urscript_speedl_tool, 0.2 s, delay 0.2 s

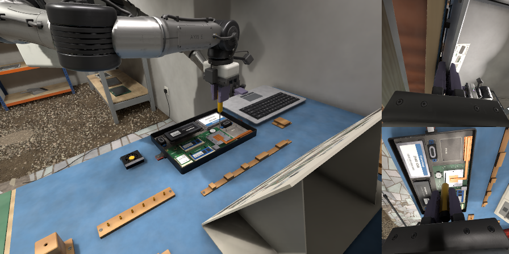R 74 261 575, 0 100 0, 63 0 -77, 16. L 219 394 877, 55 0 -83, 0 -100 0, 5. Base. Camera 406, -4 54 84, 100 7 0

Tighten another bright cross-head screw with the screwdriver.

speedl(in_tool([-0.001, -0.006, -0.002, 0.01, 0.00, -2.27]), a=5) # right
rq_move(255) # right
speedl(in_tool([0.000, 0.000, 0.000, 0.00, 0.00, 0.00]), a=5) # left
rq_move(255) # left
set_base([0.000, 0.000, 0.00])
